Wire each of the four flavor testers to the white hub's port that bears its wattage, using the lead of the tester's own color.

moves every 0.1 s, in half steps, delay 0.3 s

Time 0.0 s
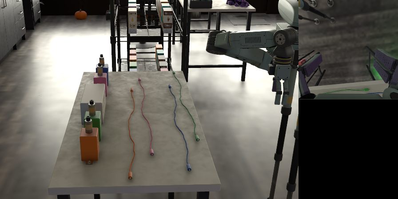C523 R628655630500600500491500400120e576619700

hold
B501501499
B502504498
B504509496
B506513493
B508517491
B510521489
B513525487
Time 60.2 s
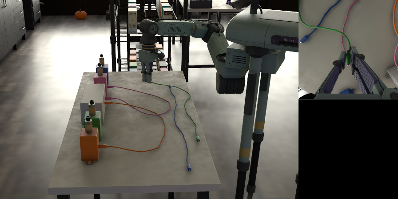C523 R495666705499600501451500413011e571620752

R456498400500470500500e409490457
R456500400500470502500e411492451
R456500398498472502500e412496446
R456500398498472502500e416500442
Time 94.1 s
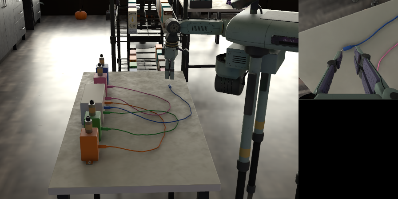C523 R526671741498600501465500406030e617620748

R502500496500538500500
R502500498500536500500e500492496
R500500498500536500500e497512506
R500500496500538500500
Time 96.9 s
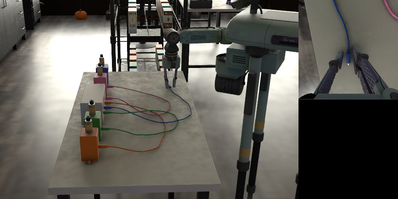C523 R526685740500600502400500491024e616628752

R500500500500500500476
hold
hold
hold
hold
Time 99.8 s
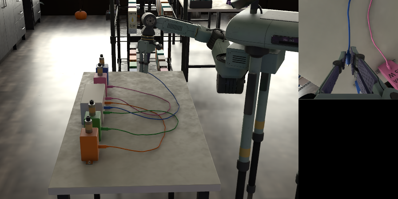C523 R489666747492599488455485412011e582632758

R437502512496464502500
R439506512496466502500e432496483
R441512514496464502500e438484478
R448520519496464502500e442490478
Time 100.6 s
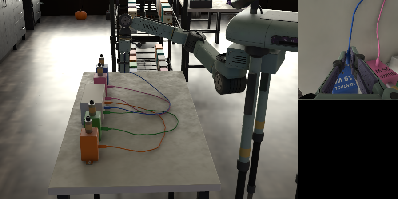C523 R465672754499597477505477403011e553634751

R480510506502500500500
R488502501
hold
R500500500
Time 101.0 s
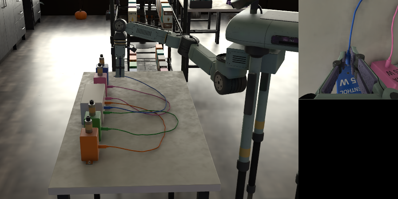C523 R460677757499597478506478403011e547637749

hold
R498500500
R486500497500498502500
R474500497500496502500
R474500497500496500500
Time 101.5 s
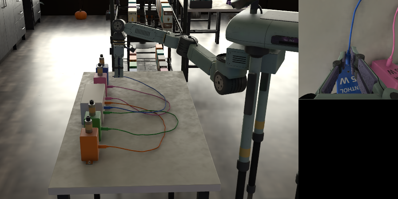C523 R460677757499598478506478403011e546637749

R480500498
R484500500
R484500500500500502500
R480500498500500504500
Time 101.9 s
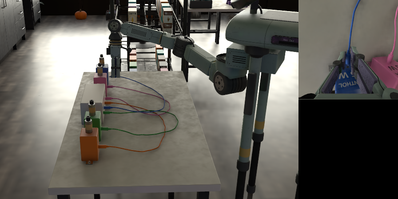C523 R455677756499598478508478403011e540637745

R478500498
R480500498
hold
R496500500
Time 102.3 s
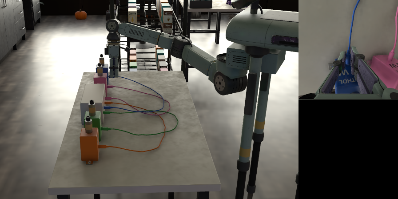C523 R453677756499597478508478403011e537637743

R502500500500502502500
R502500500
hold
hold
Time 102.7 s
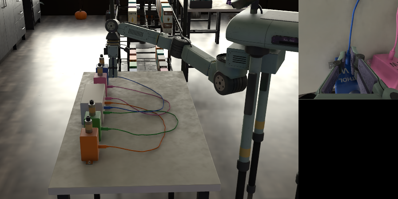C523 R453677756499598478508478403011e538637744

R502500500500498500519
hold
R500500500500500500500
hold
hold
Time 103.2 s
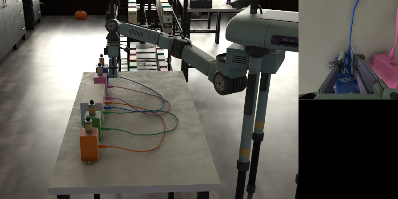C523 R453677756499598478508478403018e538637744

hold
R506492501
R517476506e515482507
R529456511502500500500e527472509
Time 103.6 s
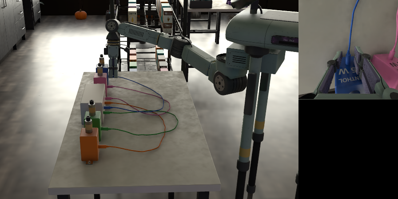C523 R453677756499598478508478403030e538637744

R542440514508502499500e540466514
R551432511512502499540e550458515
R557430506514502499540
R558430500516502498540
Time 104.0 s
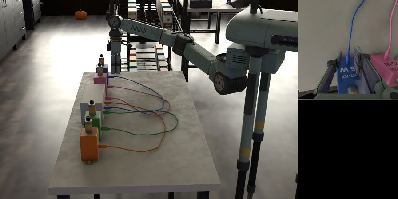C523 R460667758499598482507482402030e543632746

R558432496516502498539
R554440497514502499500
R544452498512502499500e540462500
R530466497508502499500
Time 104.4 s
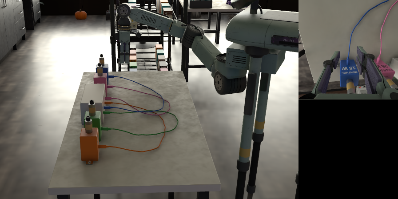C523 R471654758499600492506492400051e556623749

R520478498506502497500
R510490499
R504496500
hold
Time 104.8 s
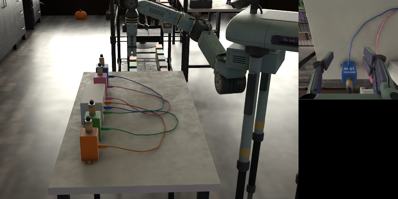C523 R479645758500600500504500400074e563617749

hold
hold
R498502478498500500460
R497504452498500500460
R497508424498498500460
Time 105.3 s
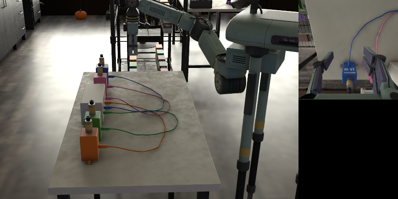C523 R479645758500600500504500400074e563616749

R497510404496498500460e502498500
R497510392494500501466e498492496
R497508392494500501500
R497510390494500501500
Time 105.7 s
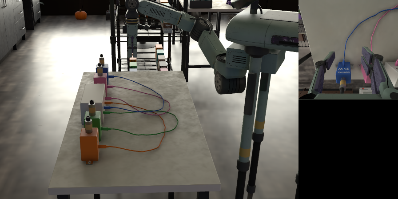C523 R478647743500600498505498400055e563617749

R495510392494500501500e479498492
R495510392494500501500e475494488
R495508390494500501500e470492485
R497510392492500499500e468494483
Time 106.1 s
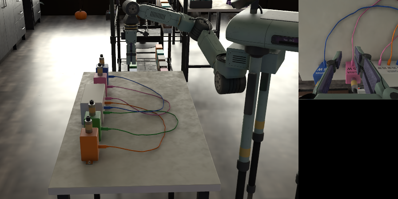C523 R478648722499600496505496400029e560616748

R497510392e464494481
R496510394494500501500e462494480
R495510390494498501500e455498476
R496510394494498501500e442520478
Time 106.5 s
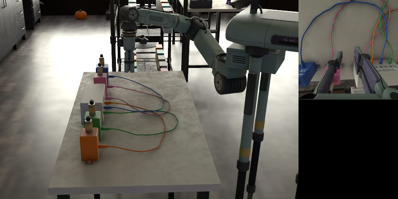C523 R477651699500600492505492400029e553614744

R495510392494500501500e439522474
R495510392494500501500e445508467
R498510394494500501500e448502461
R497510392494500501500e436520458
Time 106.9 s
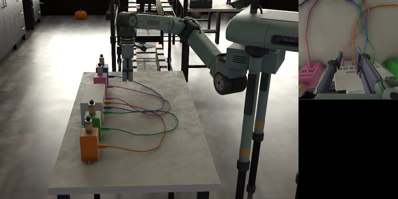C523 R476653676499599488505488401029e541616738

R497510392494500501500e435522454
R495510392494500501500e445508449
R497510392494500501500e450498443
R496508394494498501500e446512439
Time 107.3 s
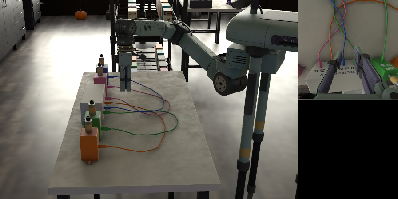C523 R475655653499599485505485401029e528618729

R494510396494498501500e441528435
R486522399494500501500e447526433
R475532410494500503500e458520438
R466536445e472520459
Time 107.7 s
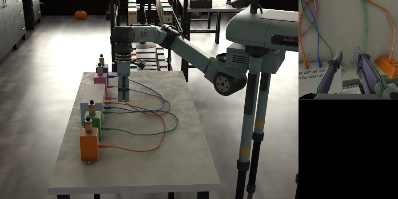C523 R474657627499598481506481402029e516621715

R462538478e482522480
R467530495e491518495
R480520498498500500500e496512498
R490510501
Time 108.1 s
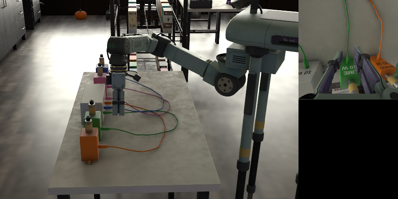C523 R469664614499598479506479402029e509625705

hold
hold
hold
R496508498500500500494
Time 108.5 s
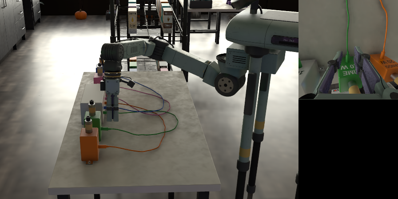C523 R465667613499598478506478403029e508626704

R489518495
R481530492
R479538490
R483534492
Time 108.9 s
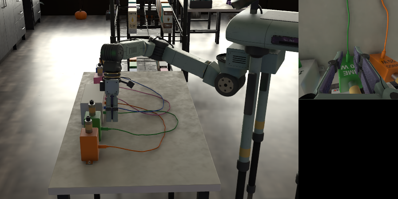C523 R464669613499598478506478403023e507628704

R489522495
R496510498
R498508498
hold
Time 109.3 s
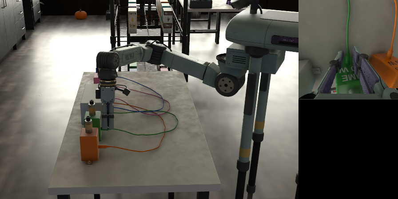C523 R460676611499598478506478403023e505631702

hold
R500500500500502500476
hold
hold
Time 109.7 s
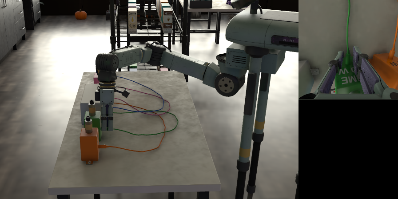C523 R460677611499598478506478403023e505632702

hold
hold
hold
hold
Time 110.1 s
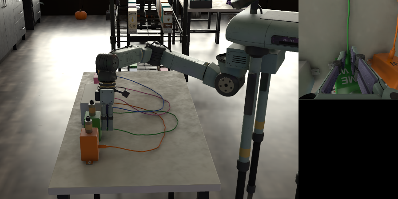C523 R460677611499598478505478403012e505632702

hold
hold
hold
R496500500500500502500
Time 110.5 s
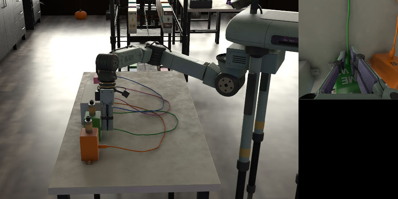C523 R460677611499598478505478403011e505632702

R494500501
R488500499
R484500500498500504500
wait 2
R492500501498502504500e502490502
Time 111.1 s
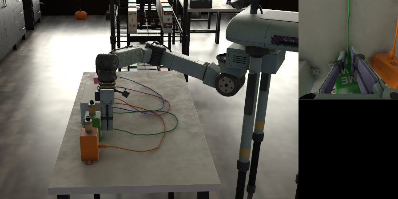C523 R460677611500598478506478403011e505632701

R500500500500502502500
hold
R500500500
hold
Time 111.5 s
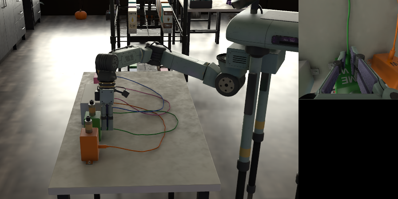C523 R460677611499598478506478403011e505631702

hold
R496500500
R492500499498500502500
R486500499
R482500500498500504500
R480502500
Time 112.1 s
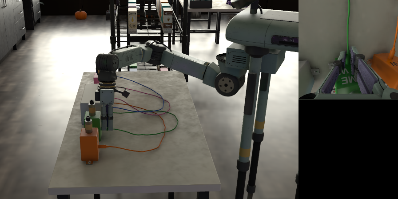C523 R460677611499598478506478403011e505631702

hold
hold
R490502499
R498500500500502504500
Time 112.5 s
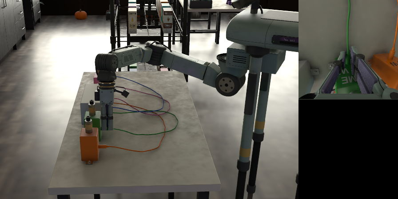C523 R460677611500598478506478403011e505632701

R504500500500502502500
R510500501500502500500
R516500500
R522500502
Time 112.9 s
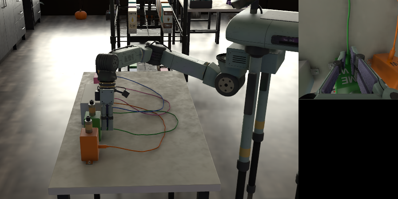C523 R460677611498598478505478403011e505632702

R528498501
R530498503
R522500502
R516502500
